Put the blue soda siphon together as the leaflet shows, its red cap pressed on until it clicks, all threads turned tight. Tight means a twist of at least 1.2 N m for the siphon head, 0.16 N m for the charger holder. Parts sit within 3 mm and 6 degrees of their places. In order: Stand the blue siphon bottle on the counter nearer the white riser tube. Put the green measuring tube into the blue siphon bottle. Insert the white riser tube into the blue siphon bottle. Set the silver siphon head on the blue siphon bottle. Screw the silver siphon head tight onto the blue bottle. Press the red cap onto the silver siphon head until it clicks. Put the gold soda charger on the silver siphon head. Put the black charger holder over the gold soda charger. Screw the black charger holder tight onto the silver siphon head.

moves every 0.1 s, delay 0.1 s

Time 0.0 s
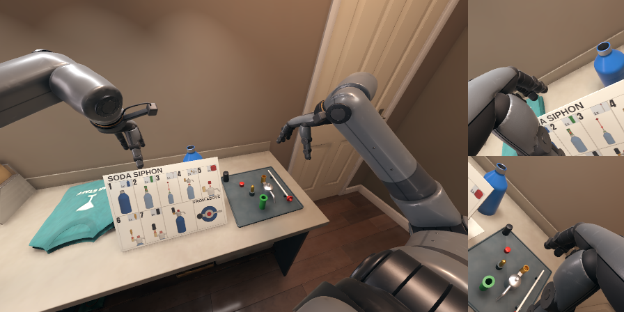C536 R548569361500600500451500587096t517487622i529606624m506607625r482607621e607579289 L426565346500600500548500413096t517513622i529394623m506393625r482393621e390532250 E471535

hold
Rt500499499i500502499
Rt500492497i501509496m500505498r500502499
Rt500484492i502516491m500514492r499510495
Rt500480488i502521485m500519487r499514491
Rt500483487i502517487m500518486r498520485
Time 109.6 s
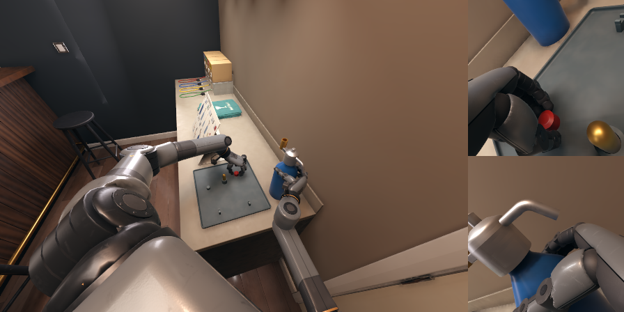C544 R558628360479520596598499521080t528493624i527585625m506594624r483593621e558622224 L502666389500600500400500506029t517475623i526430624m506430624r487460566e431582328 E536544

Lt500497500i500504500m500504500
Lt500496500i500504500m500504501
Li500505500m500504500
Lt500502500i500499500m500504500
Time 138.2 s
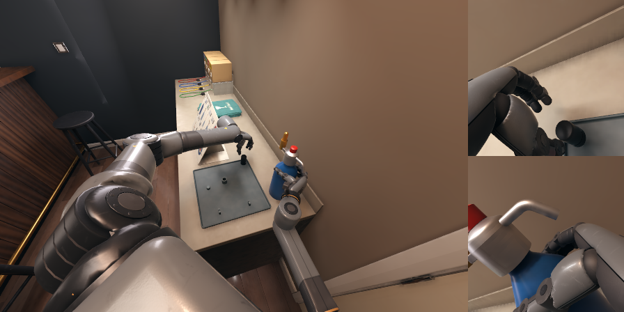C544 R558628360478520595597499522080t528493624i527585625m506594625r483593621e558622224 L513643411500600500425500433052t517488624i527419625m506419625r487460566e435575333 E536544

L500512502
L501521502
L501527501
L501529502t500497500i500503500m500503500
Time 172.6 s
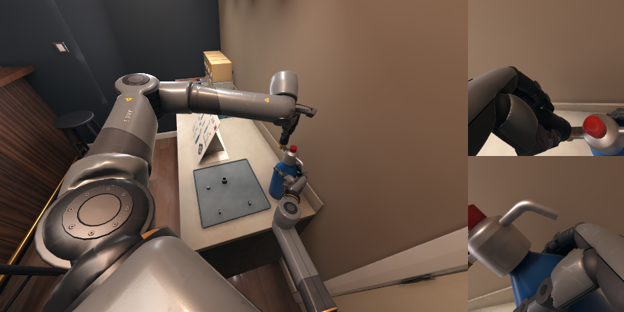C544 R558627360479520596598499522080t528493624i527585625m506594625r483593621e558622224 L550588374499600500438499422024t517475623i525434624m506433623r487458557e446539340 E536544

L501502506499521500500
L501502506500521500500
L502503506500521500500
L502502505499521500500
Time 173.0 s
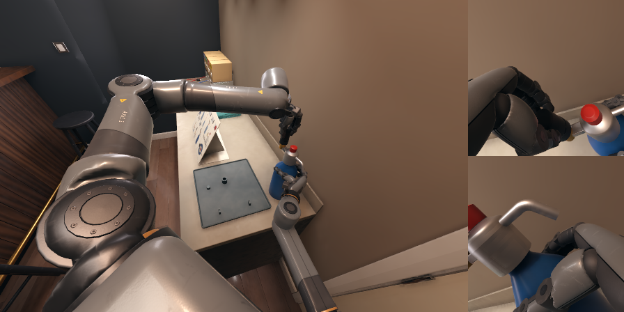C544 R558627360479520596598499522080t528493624i527585625m506594625r483593621e558622224 L550588374499600500417499445024t517475623i525434624m506433623r487458557e442540339 E536544

L501502505499521500500
L502503506500521500500
L502502505500521500500e504500501
L502502505499521500500e507502502
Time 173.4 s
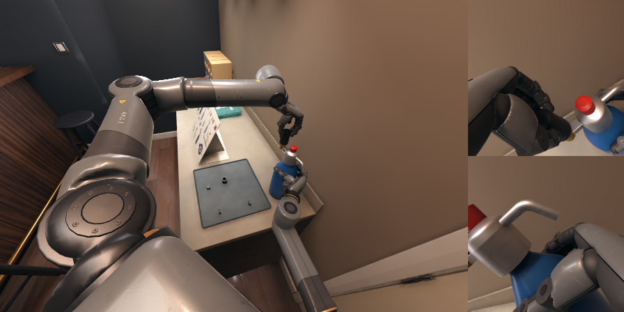C544 R558627360479520596598499522080t528493624i527585625m506594625r483593621e558622224 L550588374499600500404499473024t518474623i525434624m506433623r487458557e443540339 E536544

L502502505499521500500e507505502
L502502504500521500500e510505503
L503502504500521500500e512505503
L503502504499522500500e515505503
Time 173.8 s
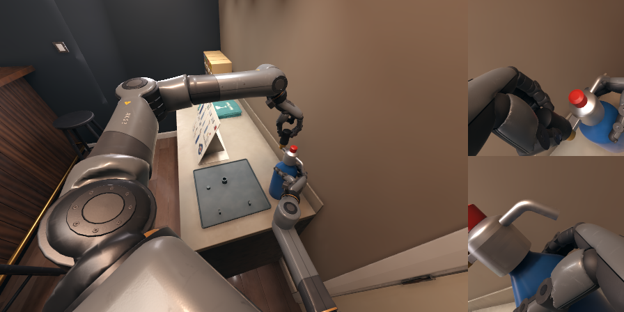C544 R558627360479520596598499522080t528493624i527585625m506594625r483593621e558622224 L549588374499600500400499503024t519474623i525433624m506434623r487458557e445542340 E536544

L503502503499522500500t498475492i499512496r500499499
L503502503500517500500
L503502503500512500500t496476492
L502502502499509500500
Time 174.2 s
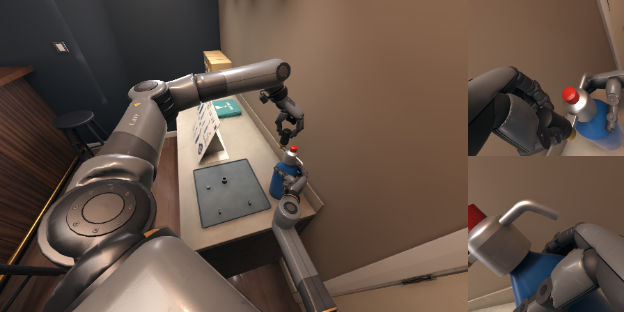C544 R558627360479520596598499522080t528493624i527585625m506594625r483593621e558622224 L549587374499600500404499529024t521473623i525433624m506434623r486457556e451543341 E536544

L503502502499508500500t495476492i499513496
L503502502500508500500
L502502503500497500500
hold
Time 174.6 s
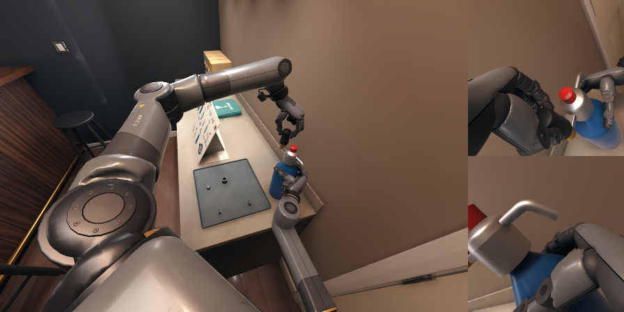C544 R558627360479520596598499521080t528493624i527585625m506594625r483593621e558622224 L549588374499600500407500537024t520473623i525433624m506434623r486457556e454545341 E536544

hold
hold
hold
R504514500497500500500t496521503i499486499m500492500r500497500 L502502503t498488497i500506499m500504499
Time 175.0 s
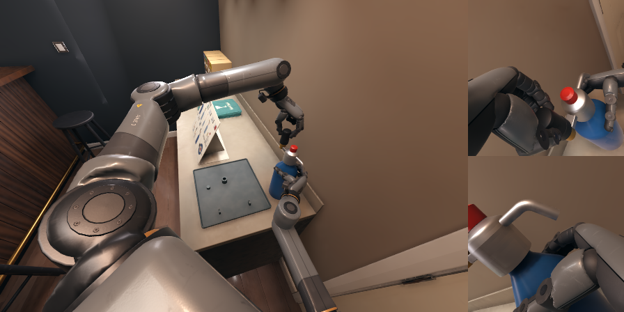C544 R558627360479520596598499522080t528493624i527585625m506594625r483593621e558622224 L549588374500600500405500532024t518473623i525433624m506434623r486457556e452544341 E536544

R504513500t499500500i500499500m500499500r500500501 Lt500499500i500500501m500501500
R504512500t500499499i500501500m500501500r500501500 Lt500501500i500499500m500499500
Rt499499499i500501500m500502500r500502500 L502500503t500499500
R503508500t497500499i500501500m500503500r500503500 L502492502t499500500m500499500
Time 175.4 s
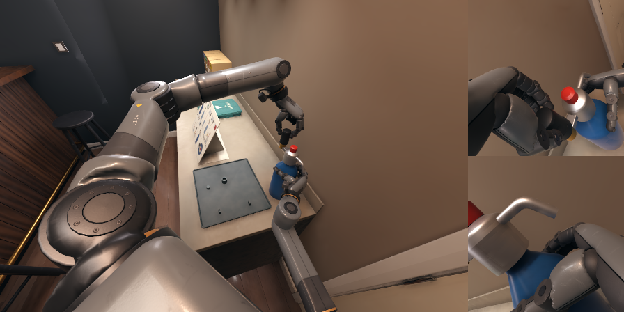C544 R558628359479522595598500521088t532488622i527589625m506595625r483594621e557622223 L549587374499600500406500533028t519476623i526431624m506433624r486457556e452544341 E536544

R502504500t496500500m500503500r500503500 L501481502t499500500i500499500m500498500
R502502499t493491496i501511500m500513499r499511500 L499473501t499507499i501493500m500492500r500501502
R502500497t488482491i502524495m500518495r498518496 L497471501t499515500i501485500m500486501r500501505
R504499488t486479484i503528491m500518494r498517495 L487475503t499518500i502482500m500482501r500500506
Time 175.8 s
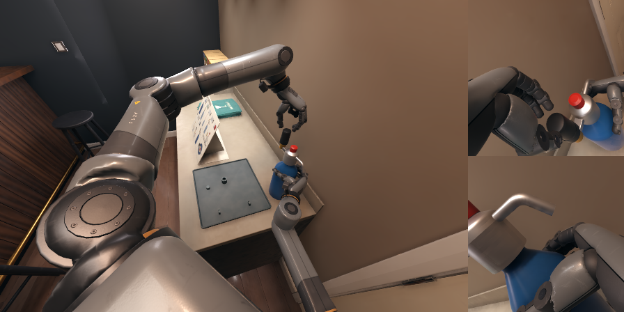C545 R558629359479523595598500521096t528483620i528596625m506603624r483601621e557622222 L549578374500600500406500533035t518479623i526427624m506428624r486458557e452542340 E536544

R505498478t490488491i502517493r499512494 L476479506t499515500i501486500m500485501r500501505e484488496
R506497468t495491495i501506496r499506496 L468485507r500501505
R507496462t497487496 L465490507t500504500m500496500
R508497461500501500500t499490498 L472495505r500501503
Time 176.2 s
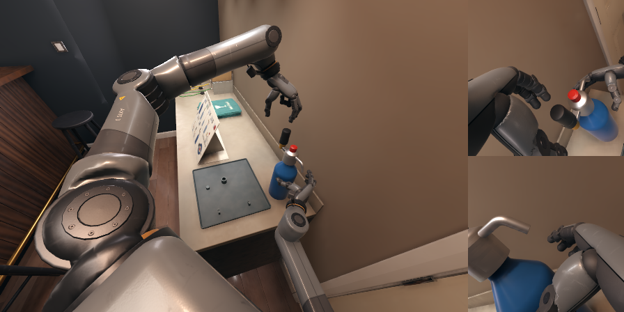C545 R560628348479523595598500522096t518481617i530617617m506617619r481616615e557624213 L538570376500600500406500533068t517496623i527411625m506411625r487459564e446537338 E536544

R509498463t499496499r500501500 L481497504r500501502
R508499472t500504502e506499471 L491499502
R505499481t500505502
R503499491
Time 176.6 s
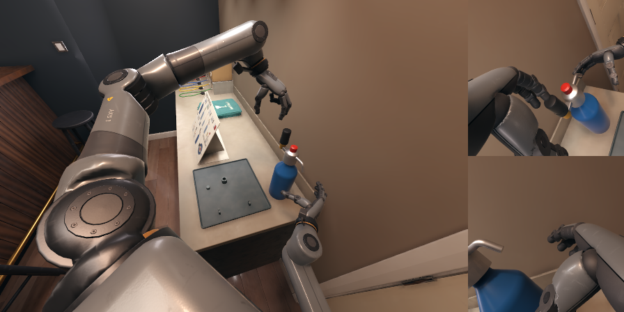C545 R564627334480523595598500521096t517474616i530617617m506617619r481618615e559625198 L531569378500600500406500533070t517497623i527410625m506410625r487460567e440537337 E536544

hold
hold
hold
hold
